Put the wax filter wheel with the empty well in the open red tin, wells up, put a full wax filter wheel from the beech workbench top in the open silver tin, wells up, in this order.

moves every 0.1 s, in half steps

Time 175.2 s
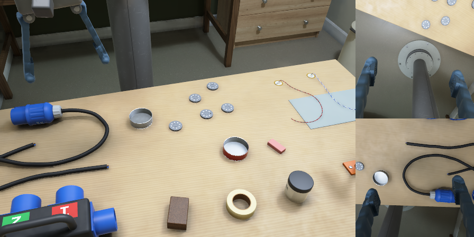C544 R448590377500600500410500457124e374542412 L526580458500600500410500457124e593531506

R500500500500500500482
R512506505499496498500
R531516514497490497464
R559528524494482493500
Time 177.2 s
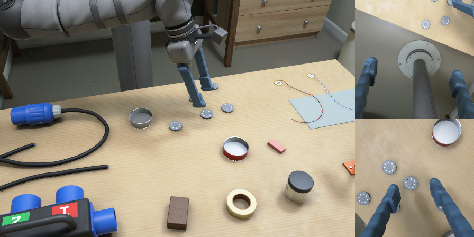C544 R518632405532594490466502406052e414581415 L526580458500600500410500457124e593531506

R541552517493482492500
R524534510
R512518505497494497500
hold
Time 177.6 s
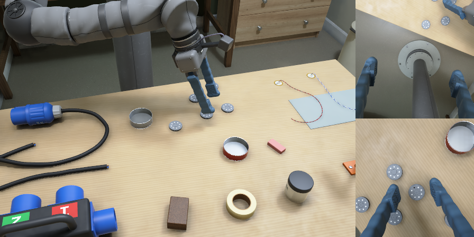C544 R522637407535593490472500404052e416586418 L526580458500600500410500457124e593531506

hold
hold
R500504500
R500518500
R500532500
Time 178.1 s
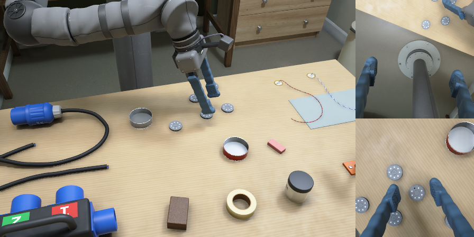C544 R522638407536593489472500404052e416587418 L526580458500600500410500457124e593531506

R500542500
R500542500
R500536500
R500530500
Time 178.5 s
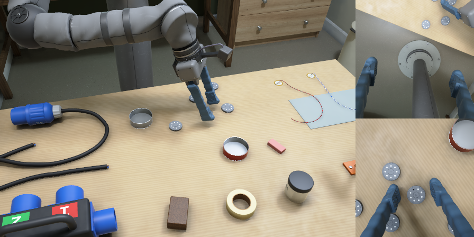C544 R522644407536593490472500404052e416590420 L526580458500600500410500457124e593531506

R500522500
hold
R500506500
R500506500500500500490
R500506500500500500490
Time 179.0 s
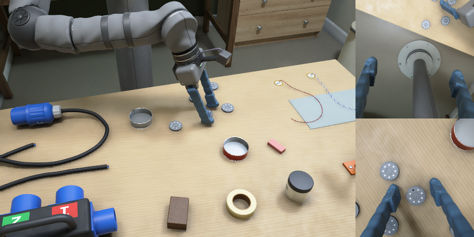C544 R522646407536593489472500404052e416591420 L526580458500600500410500457124e593531506

R500506500500500500490
hold
R499506498500500500489
hold
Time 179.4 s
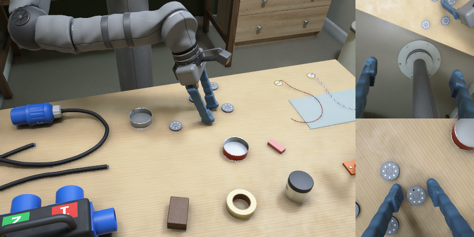C544 R523647407536593489472500404043e416591420 L526580458500600500410500457124e593531506

hold
hold
hold
R500506500500500500497
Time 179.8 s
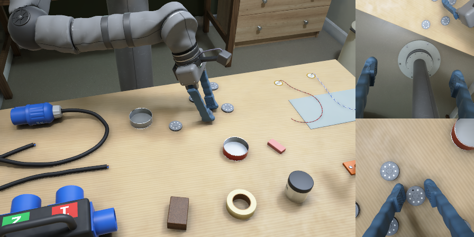C544 R523647407536593490472500404033e416591420 L526580458500600500410500457124e593531506

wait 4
R500490500
R499472498
R504444493503506495500
R509424481505510488500
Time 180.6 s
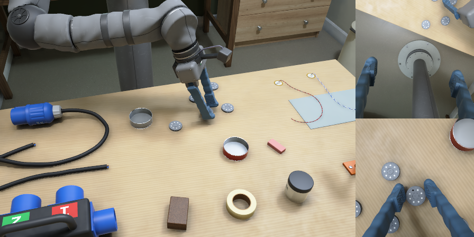C544 R522645407536593489472500404033e416590419 L526580458500600500410500457124e593531506

R525428451507516483500
R540448417511520480500
R554472388512522478500
R559494378512522478500
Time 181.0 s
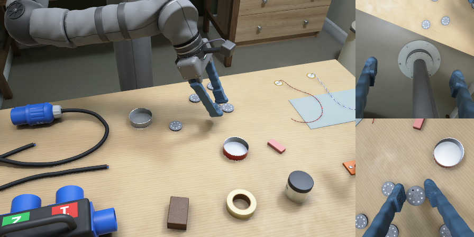C544 R528634396544589490463508408033e418586418 L526580458500600500410500457124e593531506

R555504385510520478500
R547508398507518481500
R535508423504516484500
R525506444501512489500
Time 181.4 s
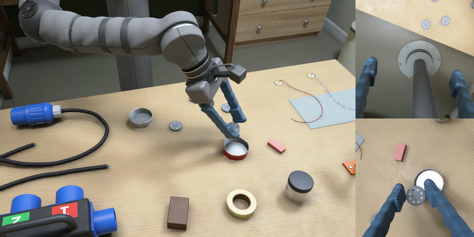C544 R536635380552585491455518412033e425586419 L526580458500600500410500457124e593531506

R515504468
R507502483499504496500
hold
hold
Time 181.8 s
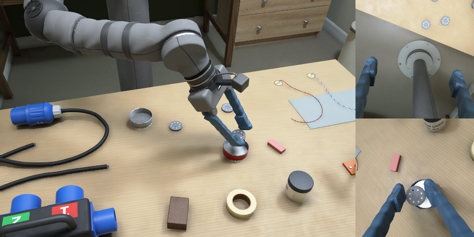C544 R537635376554583489453519414033e427586420 L526580458500600500410500457124e593531506

hold
hold
R500514500
R500528500
R500538500
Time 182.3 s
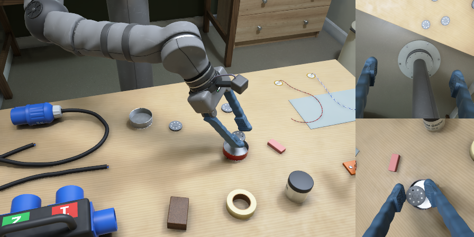C544 R537637376554583489453519414033e427586420 L526580458500600500410500457124e593531506

R500536500
R500526500
R500518500500500500503
hold
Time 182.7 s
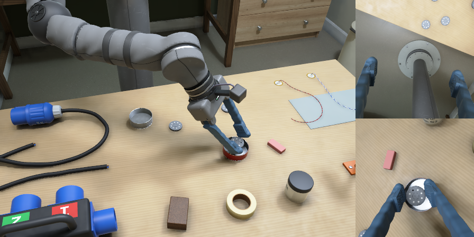C544 R537642376554583489453519414033e428588421 L526580458500600500410500457124e593531506

hold
hold
hold
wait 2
R500488500
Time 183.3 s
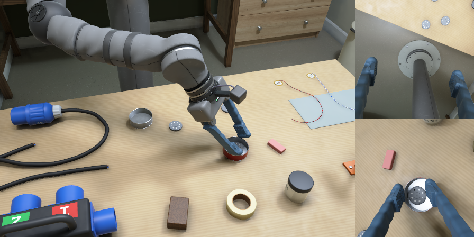C544 R537642376554583489453519414036e428588421 L526580458500600500410500457124e593531506

R498474501
R489454505499506504500
R474446512498512509516
R445456527498518513500
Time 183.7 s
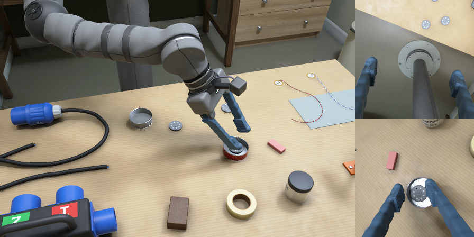C544 R536637376553584487451518415036e426587420 L526580458500600500410500457124e593531506

R420474539499524517500
R402494550498526520500
R393508555498528521500
R390516556498528521500
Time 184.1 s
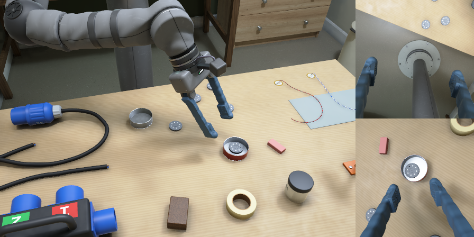C544 R523634383542588479438511422052e415586417 L526580458500600500410500457124e593531506

R391520556498528521500
R400520551499526519500
R415516544499522517500
R433514535500518515500
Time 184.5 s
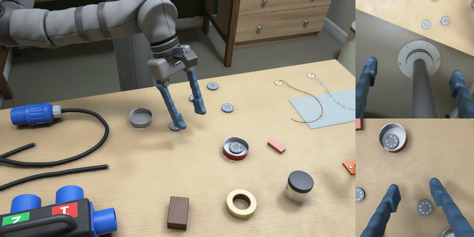C544 R507636391530591472427504432052e405587417 L526580458500600500410500457124e593531506

R453510525501512510500
R471508515502508508500
hold
hold
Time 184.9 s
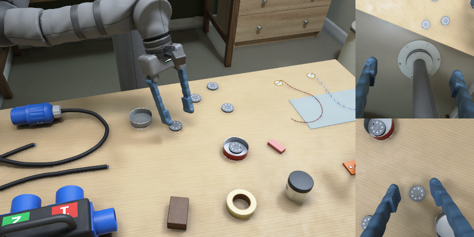C544 R501637394525593471423501436052e402587417 L526580458500600500410500457124e593531506

hold
hold
R502516499
R500532500
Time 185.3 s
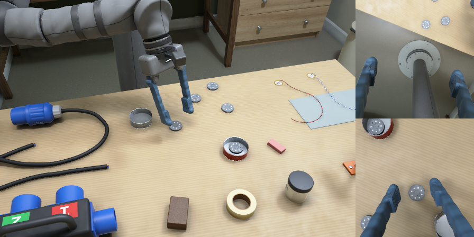C544 R501638394524593472423500436052e402587417 L526580458500600500410500457124e593531506

R500544500
R500544500
R500536500
R501530502
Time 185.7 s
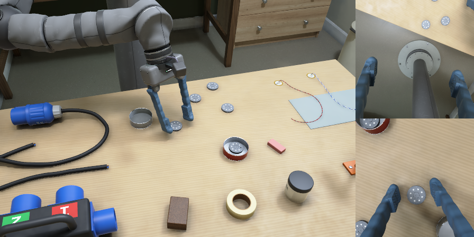C544 R501645394524593472423500436052e402590419 L526580458500600500410500457124e593531506

R500520500
R500514500
hold
R500506500500500500479
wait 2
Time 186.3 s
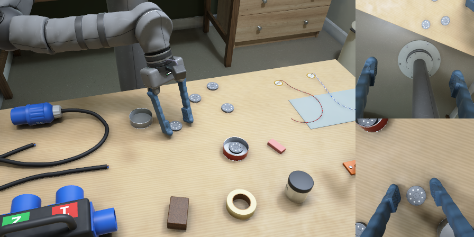C544 R501646395524593471423500436052e402591419 L526580458500600500410500457124e593531506

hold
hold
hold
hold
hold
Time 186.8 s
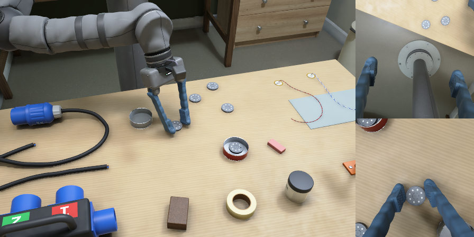C544 R501647394524593471423500436033e402591419 L526580458500600500410500457124e593531506

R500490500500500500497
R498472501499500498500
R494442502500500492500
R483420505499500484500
